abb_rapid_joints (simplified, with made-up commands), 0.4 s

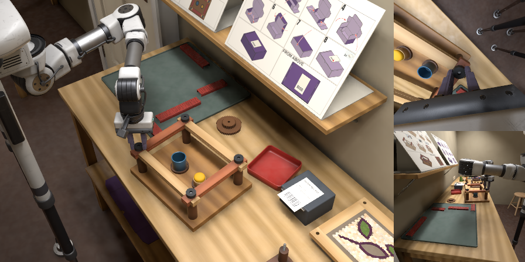R joints -10 97 85 133 82 89 1, 426 -292 942, 0 0 -100, -82 57 0, 27. Torso joints 641. Base. Camera 49 -1278 2018, 37 61 -70, 83 -55 -4
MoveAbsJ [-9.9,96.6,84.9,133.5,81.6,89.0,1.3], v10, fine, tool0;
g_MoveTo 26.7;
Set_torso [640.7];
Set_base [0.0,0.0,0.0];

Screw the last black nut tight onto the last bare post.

MoveAbsJ [-9.5,93.7,83.6,133.6,83.2,91.7,53.0], v30, fine, tool0;
g_MoveTo 16.4;
Set_base [-0.2,0.0,0.0];
